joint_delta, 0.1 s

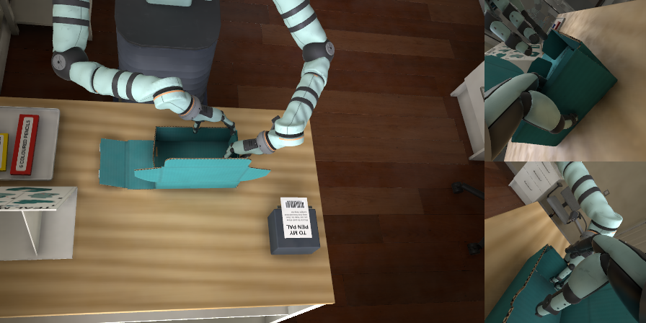R joints 58 17 -45 94 80 -71 -4, 467 120 106, 14 21 -97, 4 98 21, 81, tips 13 -10 103, 18 89 104, 3 90 105. L joints 41 47 -31 86 115 -77 -49, 522 189 27, 14 -14 -98, -1 99 -14, 10, tips 12 -29 103, 17 -51 105, 3 -52 105. Torso joints 208. Base. Camera 1066 -64 1221, -40 21 -89, 7 98 19

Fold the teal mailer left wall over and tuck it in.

Rt500500500i500500500m500500500 L490496514488527498475490t502492498i500508498m501505498 B500500500
